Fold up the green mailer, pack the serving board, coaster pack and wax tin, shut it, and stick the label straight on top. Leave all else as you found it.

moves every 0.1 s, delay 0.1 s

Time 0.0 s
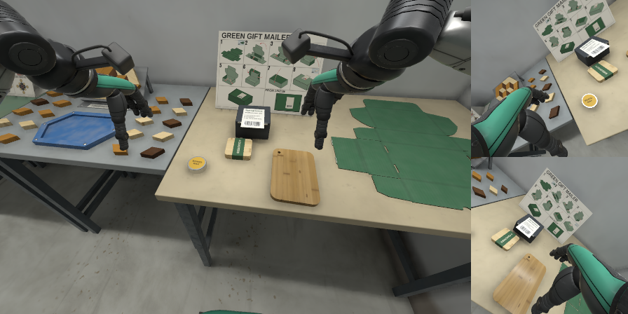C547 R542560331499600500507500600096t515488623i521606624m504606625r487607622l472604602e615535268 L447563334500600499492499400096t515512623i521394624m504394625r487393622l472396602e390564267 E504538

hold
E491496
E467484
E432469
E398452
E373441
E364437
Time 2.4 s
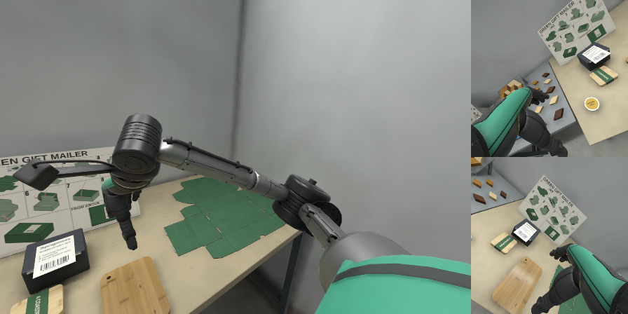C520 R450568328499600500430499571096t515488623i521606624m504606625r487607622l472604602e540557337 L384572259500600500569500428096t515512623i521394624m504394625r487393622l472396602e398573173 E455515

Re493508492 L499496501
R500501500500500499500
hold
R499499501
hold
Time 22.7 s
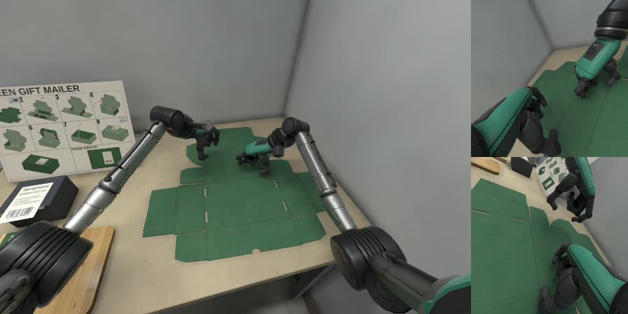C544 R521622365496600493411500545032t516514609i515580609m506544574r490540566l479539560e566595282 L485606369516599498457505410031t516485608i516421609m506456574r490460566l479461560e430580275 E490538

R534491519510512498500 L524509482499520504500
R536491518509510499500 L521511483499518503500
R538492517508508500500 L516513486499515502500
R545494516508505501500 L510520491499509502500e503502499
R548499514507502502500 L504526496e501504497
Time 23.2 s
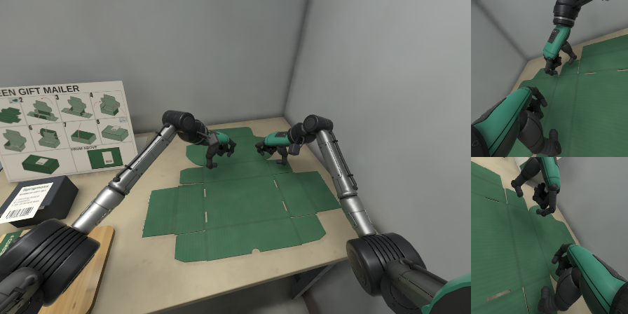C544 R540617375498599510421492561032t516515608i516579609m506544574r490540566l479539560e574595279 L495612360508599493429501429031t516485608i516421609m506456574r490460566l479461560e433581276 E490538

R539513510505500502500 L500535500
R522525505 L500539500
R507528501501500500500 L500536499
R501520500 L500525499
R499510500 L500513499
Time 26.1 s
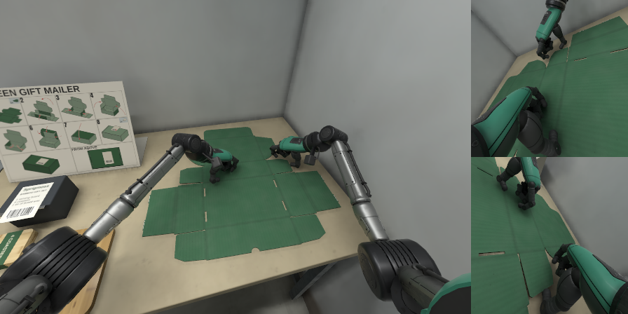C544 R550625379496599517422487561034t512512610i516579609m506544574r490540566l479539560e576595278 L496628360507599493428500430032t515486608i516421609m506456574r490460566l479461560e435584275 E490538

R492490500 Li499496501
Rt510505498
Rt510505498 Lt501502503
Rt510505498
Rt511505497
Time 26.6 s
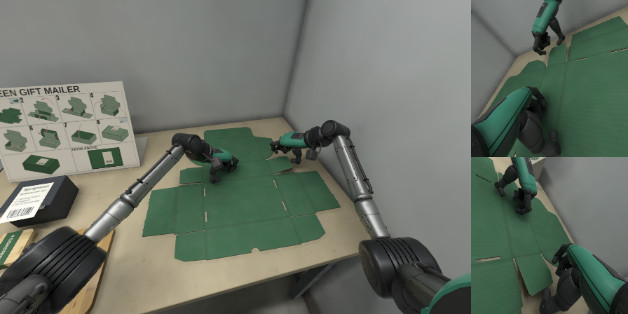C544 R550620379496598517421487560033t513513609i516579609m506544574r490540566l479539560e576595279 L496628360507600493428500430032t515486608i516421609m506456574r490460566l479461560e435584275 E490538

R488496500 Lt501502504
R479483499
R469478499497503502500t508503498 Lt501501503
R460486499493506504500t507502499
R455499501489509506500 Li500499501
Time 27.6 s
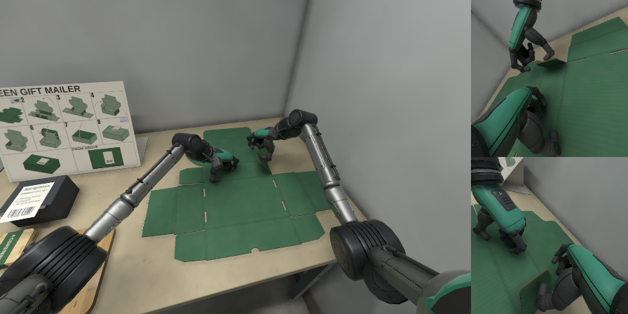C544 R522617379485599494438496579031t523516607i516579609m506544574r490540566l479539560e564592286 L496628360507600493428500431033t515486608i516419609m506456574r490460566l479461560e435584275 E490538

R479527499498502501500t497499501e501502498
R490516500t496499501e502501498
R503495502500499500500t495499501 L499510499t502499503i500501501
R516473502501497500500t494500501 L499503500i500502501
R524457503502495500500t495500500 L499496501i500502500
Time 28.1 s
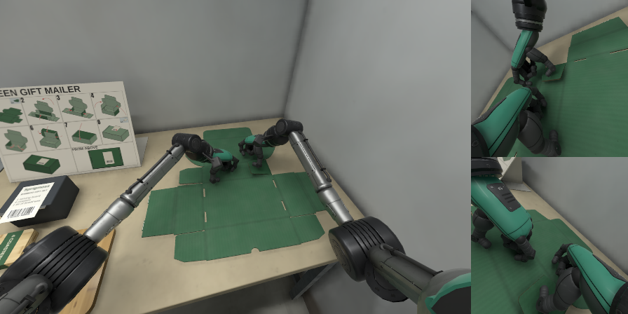C544 R519620378485599492439496579032t517514609i516579609m506544574r490540566l479539560e566591286 L496627360507599493428500431033t516486609i515420610m506456574r490460566l479461560e435583275 E490538

R526452501502493500500t498500500 L498490501
R517463495501490499500 L492486502503500500500t501499500i500500499
R502484484500485498500t501500500 L479486503506502502500t499500498
R488502476500481497500 L469488504508503503500
R483509474500479496500 L465490505509503503500t499501498
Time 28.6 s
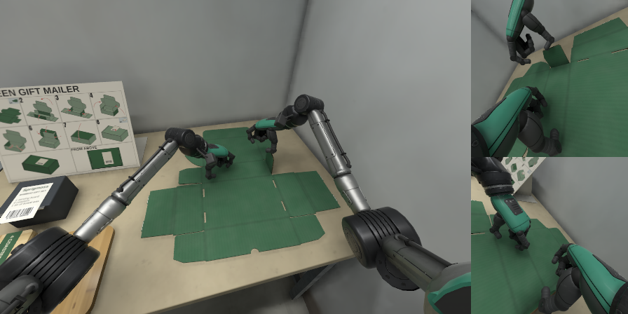C544 R524607373489599492424496564032t515515609i516579609m506544574r490540566l479539560e571588288 L489622361504600499427502432031t516485609i516421609m506456574r490460566l479461560e430583273 E490538

R484510476500481496500 L464491504509503503500
R487511479500483497500 L462492502508503502500
R491517485500488498500 L456493500507504500500
R496523492 L450495497505506497500
R499531497 L454506495504506496500
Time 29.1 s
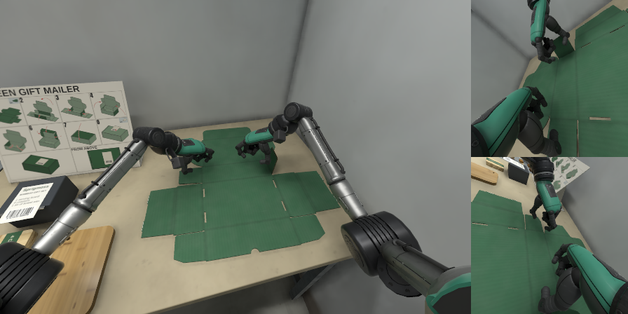C544 R518614364496599491410500544032t515515609i516579609m506544574r490540566l479539560e570590286 L468618363504599512422511438032t516486608i516421609m506456574r490460566l479461560e417584266 E490538

R500538500 L469520497
R500539500 L487529498500502499500
R501531500 L497524500
R500519499 L501515500
R500513498500499500500 L501507500
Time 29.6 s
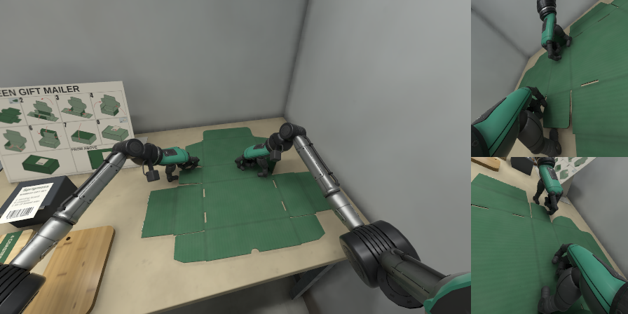C544 R518627365495599491410500544031t516515607i516579608m506544574r490540566l479539560e570593283 L460627362507599514420514441032t516486608i516421609m506456574r490460566l479461560e415586263 E490538

hold
R500512499i500500501
Rt500498502
Ri500500502
Lt500500501
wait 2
Rt499498502 L500504502500499500500
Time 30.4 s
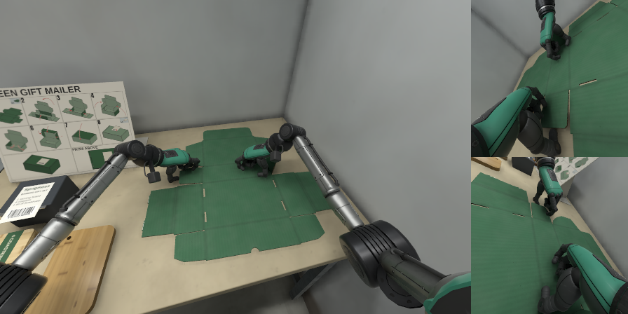C544 R518627365495600492410499543031t516515607i516579608m506544574r490540566l479539560e570593284 L460628362507599514420514441031t515485608i516421609m506456574r490460566l479461560e415586264 E490538

Ri499501502 L503505503
Rt499498503 L506505503
Ri499502502 L508504503
Rt499498503 L508504503t501501501
Lt502500501
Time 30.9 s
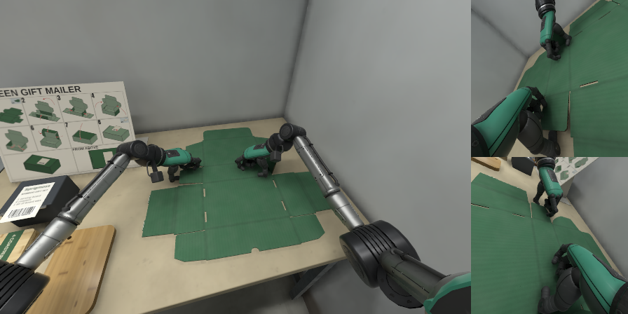C544 R518627365495600492410499544031t516515608i516578609m506544574r490540566l479539560e570593284 L462628363506599514421513441032t514486608i516421609m506456574r490460566l479461560e416586264 E490538

L505504502
Ri499503502 L502498501t503500501
L502492501
Rt499497503 L502486502t502500500
Ri499504502 L503484503
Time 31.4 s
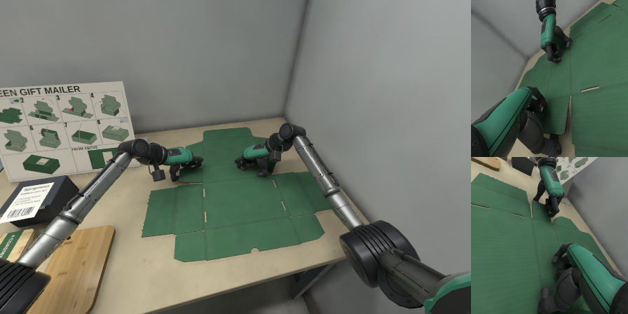C544 R518627365495600492410499543031t516515608i516578609m506544574r490540566l479539560e570593284 L463626363507599514421513441032t517486609i516421609m506456574r490460566l479461560e416586264 E490538

L502490503
L501496502t500499499
Lt499499499
Rt499497504i499505502
L500501502
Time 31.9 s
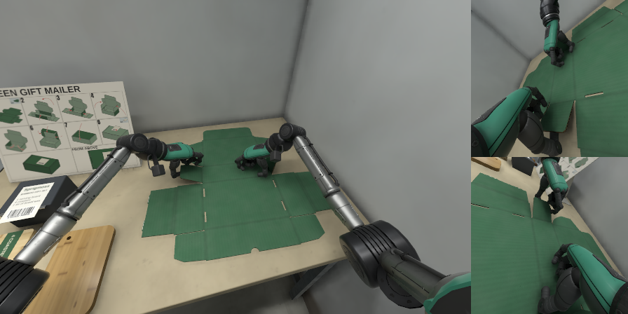C544 R518627365495600492410499543031t516515608i516578609m506544574r490540566l479539560e570593284 L464622363507599514421514441032t517485608i516421609m506456574r490460566l479461560e416585265 E490538

L505494503t499500500
L513481504
L522476507498498499500t499500499
L526482510496494497500
Ri499505501 L526493512494489497500t499499499
Rt500496503 L522500513493485497500t499499500
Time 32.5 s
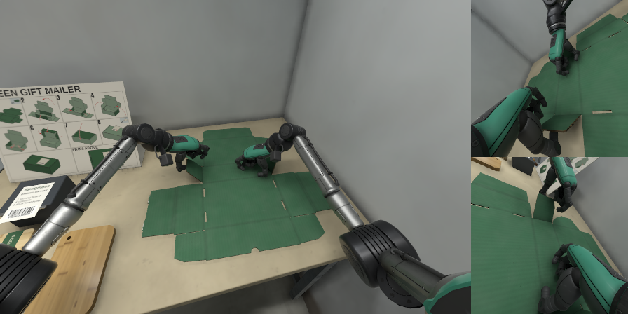C544 R518627365496600492410500543031t515515608i516579609m506544574r490540566l479539560e570593284 L471614365508599512423514438032t516486608i516421609m506456574r490460566l479461560e419583269 E490538

L518503513493483497500
L516504514494482497500
L517504513494482497500
L517505513494482496500t501500500
L517508512494482496500
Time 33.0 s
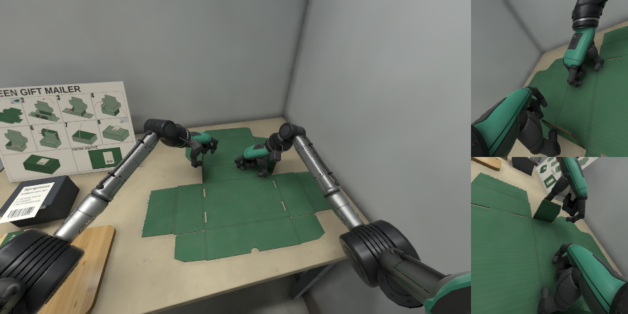C544 R518627365496600492410500543032t515515608i515580609m506544574r490540566l479539560e570593284 L481615370511599503444509417031t515485608i516421609m506456574r490460566l479461560e428582274 E490538

L517512511495482496500
L519518510496486497500
L521526508497491498500
L518525506t501500501
Rt500496503 L510516503
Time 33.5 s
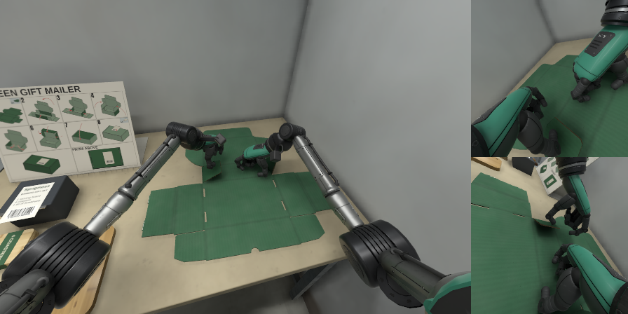C544 R518627365496600492410500543032t516515608i515580609m506544574r490540566l479539560e570593284 L491623374518598498468503405031t515485608i516421609m506456574r490460566l479461560e439582277 E490538

R500509499i500503502 L498495501501501500500e493499500
R499502500 L485473497501503500500
R499495500 L477457495501505501500
R498488500i499502501 L474453492501507501500
R502483493502501500500t500499501i500499500 L484462481501508501500t500500499
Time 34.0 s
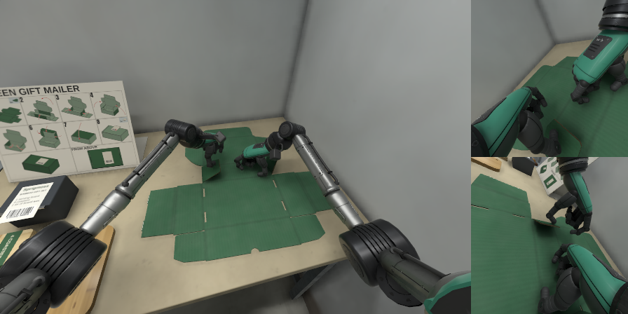C544 R518626364496599491410500543035t515513610i515582611m506544574r490540566l479539560e569592284 L488616372517599498465504406032t516485609i516421609m506456574r490460566l479461560e434581276 E490538

R507483482505502500500t500505499i500494499m500500499r500500499l500500499 L500480465500510502500
R512487473508502500500t500509498i501491499m500500497r500500497l500500497 L514497451499512503500
R514488471509502500500t500509498i501491498 L519504446498513504500
R514488471508502499500m500500497r500500497l501500497 L519504446498513503500
R513489471508503499500t500503498i500498498m500500497r500500497l501501498e518511468 L518504447498513503500
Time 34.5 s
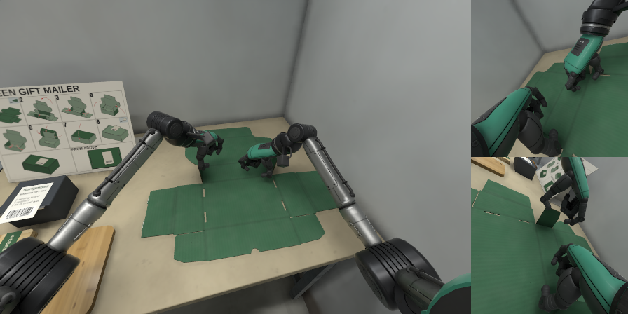C544 R522618355496600502411496546023t515520609i516573609m506544571r490540563l479540557e579598271 L488607353512599496448503415031t516485608i516421609m506456574r490460566l479461560e423586267 E490538

R519490470506500500500t500494499i499507500m500500503r500500502l500500502e520508467 L518505449498512503500
R531492469504497501500r500501503e525503466 L517507452499510502500
R542493469502494502500l500500502e529498466 L516507456499507500500
R547494468501492503500r500500502l500500501e529496466 L516508458499506500500
R547494468500491503500e526494466 L516508459499506500500
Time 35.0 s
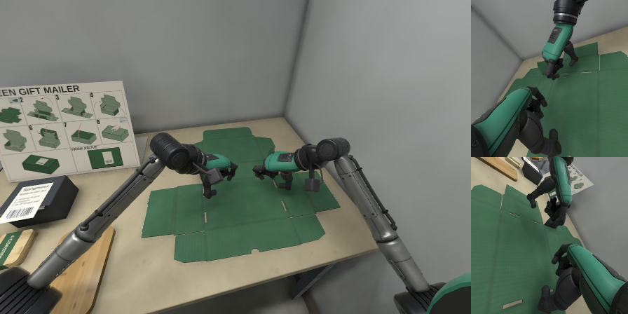C544 R534614341495599511410491543031t515515608i516579609m506544574r490541565l479540558e589600257 L496609331508600494435501424031t516485608i516421609m506456574r490460566l479461560e420591260 E490538

R547494468500492503500e522493466 L516508459499506500500
R544499469500493502500l500499501e517493465 L513512464499505500500
R540510469499495502500e510496463 L510520473
R530523474499497501500 L505529485500502500500
R518535484 L502538494
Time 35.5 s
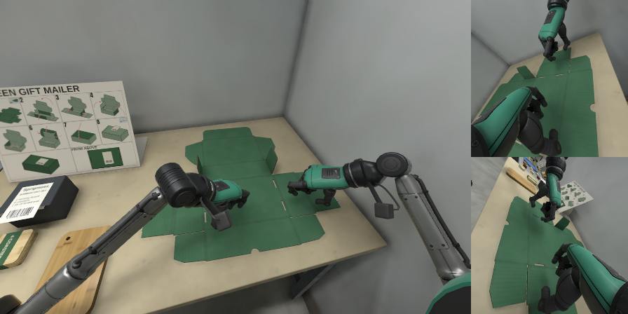C544 R556613325489599512406486532032t515515608i516579609m506544574r490540566l478539560e598597239 L502615313507599493429500429031t516485608i516421609m506456574r490460566l479461560e418595252 E490538

R507537493499499500500 L500539499
R501529498 L500531500
R500516499 L500519500
R500507500
R500503501 Lt499501501
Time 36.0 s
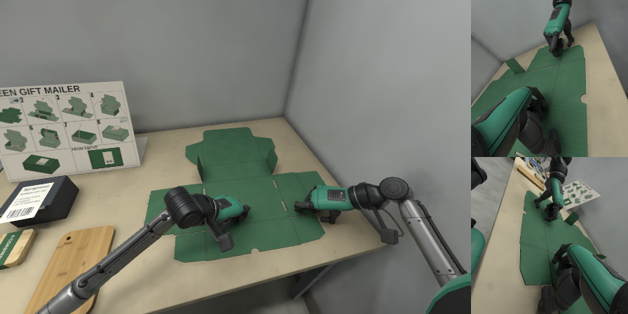C544 R560627321489599511406486531031t515515608i516579609m506544574r490540566l478539560e597598231 L503628311508599493428501430031t516485607i516421609m506456574r490460566l479461560e418598247 E490538

hold
Lt500502502i500500501
Rt502499501 Lt499502502
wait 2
R499503501t502498502 Lt499503502
R497504502 Lt499503503
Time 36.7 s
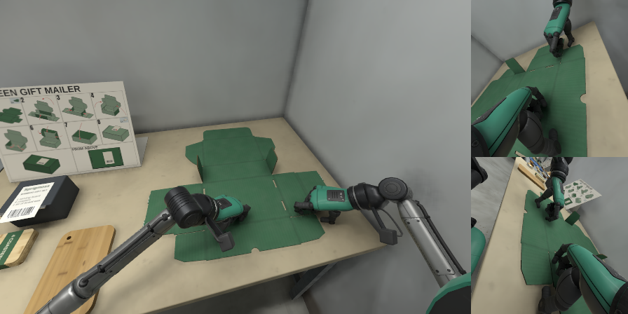C544 R560627321489599511406486531031t515515607i516579609m506544574r490540566l478539560e597598231 L503628312507600493429501430031t516485607i516421608m506456574r490460566l479461560e418598247 E490538

R494505501
R492505501 Li500499501
R492505500 L499513500t500503503
R492505500
Li500499502
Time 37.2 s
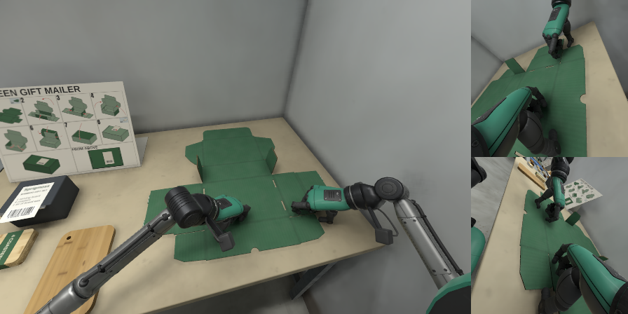C544 R558627321490599511406487531034t514512608i516579609m506544574r490540566l478539560e596598232 L503628312507600493429500430031t515485607i516421609m506456574r490460566l479461560e418598247 E490538

R494504500t504501501 Lt500504504
R494496501t505502501
R492487501t505503501
R488476500t506504499 Li499497501
R483470498t505506498 Lt500503504
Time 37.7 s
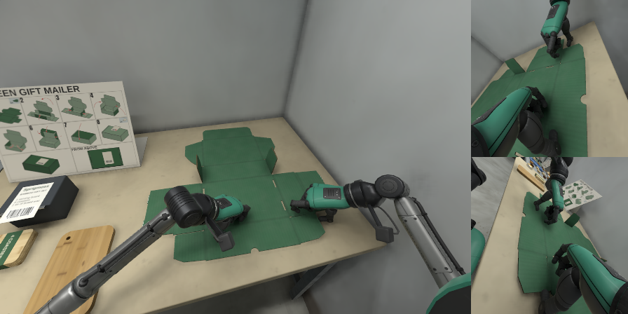C544 R556622321490599511406487530037t514509611i516579609m506544574r490540566l478539560e597598232 L503628312507600493429500430031t515486608i516422609m506456574r490460566l479461560e417598247 E490538

R473472497498503501500t506508497e496503509
R466480496495506502500t507509496 Lt501503504
R465491498493511502500t506509496
R467502499491516503500 Lt502502504i499497501
R469512500491519503500t507507498 Lt503502504
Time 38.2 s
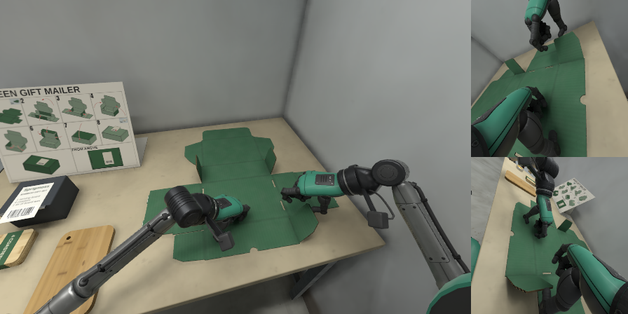C544 R546612320491599506409489540031t516515607i516579609m506544574r490540566l478539560e596599238 L503628312507600494428500430032t514486608i516421609m506456574r490460566l479461560e417598248 E490538

R477505501493520502500t502503499
R481503500493519502500t501501500
R481504500493519503500
R481507500493519503500t499499501
R480512500493518502500t499499501e478509491
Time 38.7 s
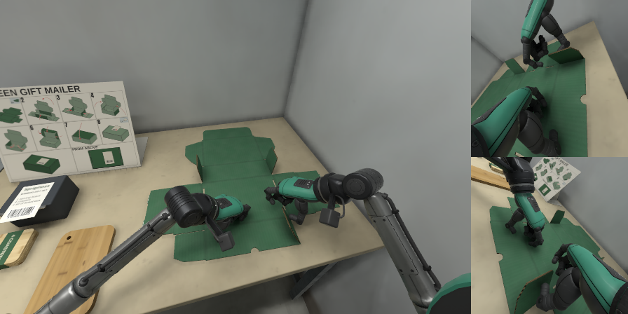C544 R535615319487599496428493569028t519518607i516579609m506544574r490540566l478539560e589603235 L503628312507600493428501430032t515486608i515420609m506456574r490460566l479461560e418598247 E490538

R478521499495513501500t498498501 Lt502502504
R478527498497507501500t498498501 Li500498501
R485521498499503500500
R496507500500501500500t499499501 L499512499
R509482504501498500500t499499501 L499507499
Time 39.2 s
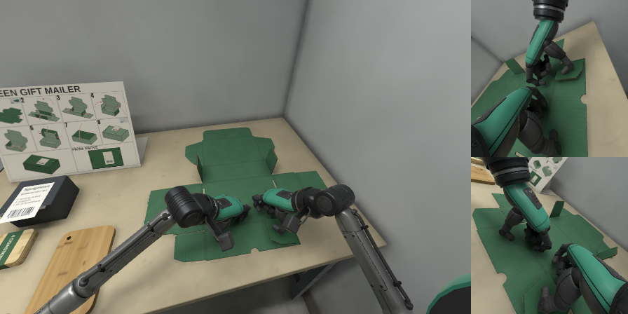C544 R526624317484598492440497580031t516515608i516579609m506544574r490540566l478539560e581606231 L503628312507600493428501430032t516486608i516420609m506456574r490460566l479461560e418598247 E490538

R520463508501495500500 L499500499
R525453509502493500500 L499493499
R522457507502492500500 L497488498501500500500t501503502i500501500
R507474501501488498500t500500499 L486486496504501501500t500501499i500502499
R491494495500483497500e504497520 L475487493507502502500t499499497
